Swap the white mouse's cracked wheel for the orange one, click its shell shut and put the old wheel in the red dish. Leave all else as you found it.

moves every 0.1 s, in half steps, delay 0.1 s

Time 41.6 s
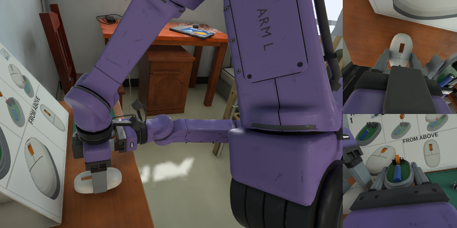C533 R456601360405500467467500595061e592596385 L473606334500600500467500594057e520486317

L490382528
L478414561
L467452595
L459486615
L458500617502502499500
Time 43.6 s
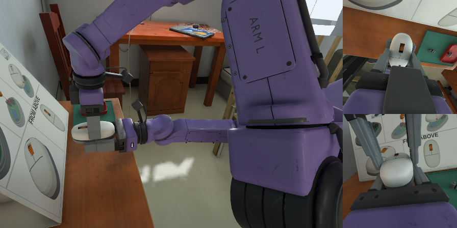C533 R456601360405500467467500595061e592596385 L463594362500600500468500595057e522491326

L500516500
L500518500
L502520499
L499522498
L499520498
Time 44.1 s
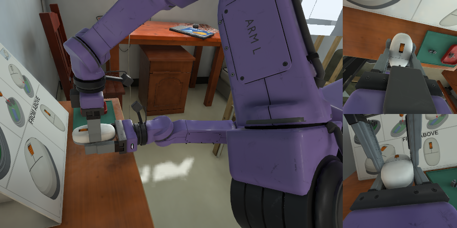C533 R456602360405501468468500595061e592596385 L463597362500600500468500595057e521492326

L501516497
L501506497
L501496497
L501488497
L499484498
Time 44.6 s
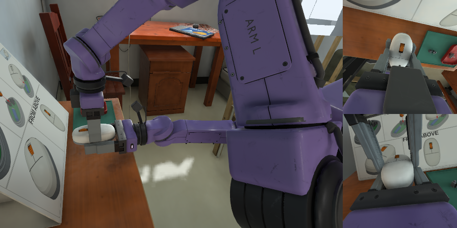C533 R456602360405501467467500595061e592596385 L463596362500600500468500595057e521492326

L499488498
hold
L500496500
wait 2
L500500500
R503504501498500501519 L500504500
L500506500
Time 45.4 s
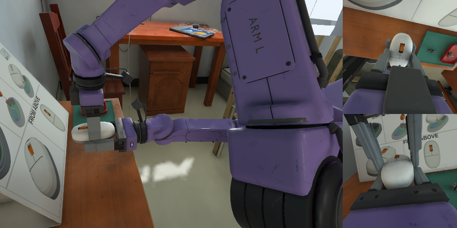C533 R456600359405500467467500595061e591596386 L463595362499600500468500595057e522491326

hold
R500500500
R503500501
R517500507
R537500514
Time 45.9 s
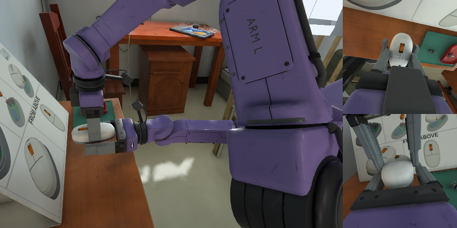C533 R456601360406499467467500594080e592597385 L463595362500600500468500595057e521492326

R567500523
R589500532 L502500499
R604500533 L504514491
R602500534 L510530481
R582498526 L514556467
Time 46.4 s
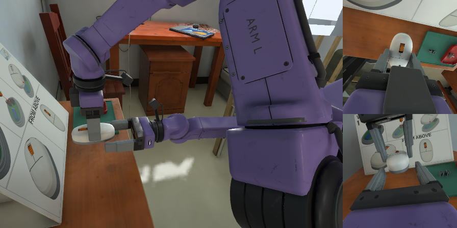C533 R470601365405500468468500595080e605598398 L463596361500600500468500595057e521492326

R558498519 L517572459
R532498508 L513574466
L508564480
L503546494
L502528499
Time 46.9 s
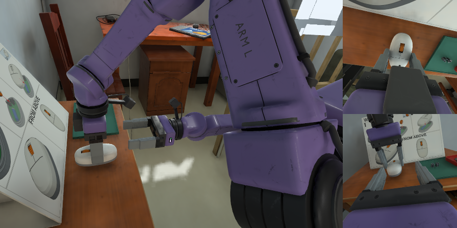C533 R482601368405500467467500595080e616598405 L465610355500600500468500595057e517494327

L500512500
L500504500500500500527
hold
hold
hold
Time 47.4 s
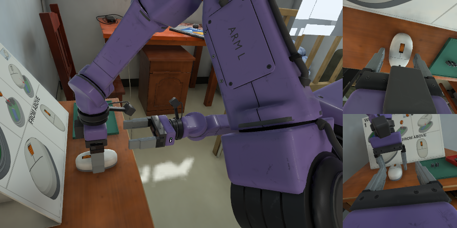C533 R482601369405499467467500595080e616598405 L466613355500600500468500595084e516496329

hold
hold
L500482500
L500462500
L502432499
L504412500
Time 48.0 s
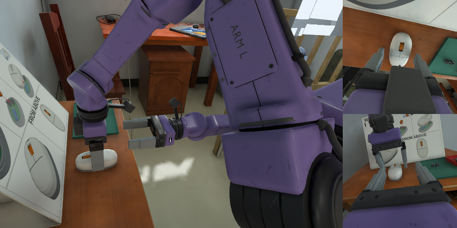C533 R482601369406499467467500595080e616598405 L465610355500600500468500595084e517495328

L514402504e554462473
L520404508
L525424509
R500500500 L523446508e531478477
L516472505e512488484
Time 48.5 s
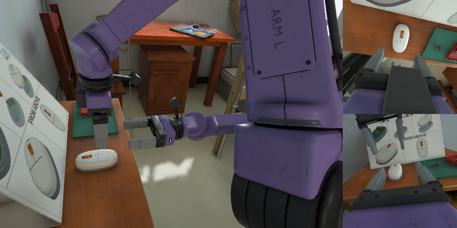C533 R482601368406499467467500594080e616598405 L469591356499600500468499595084e527487322

hold
L502498499
hold
hold
hold
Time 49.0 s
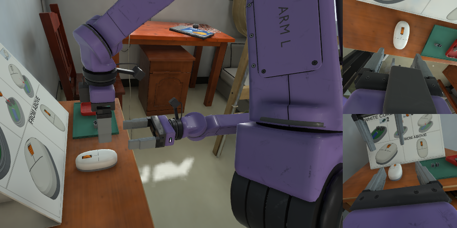C533 R482601368405499467467500595080e616598405 L470588356500600500468500595084e529485320

hold
hold
hold
hold
hold
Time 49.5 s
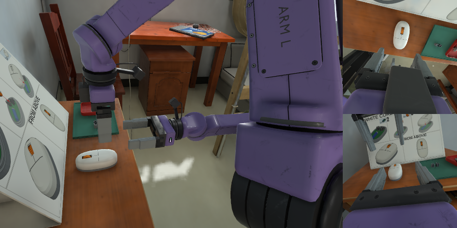C533 R482601368405499467467500595080e616598405 L470588356500600500468500595084e529485320

done
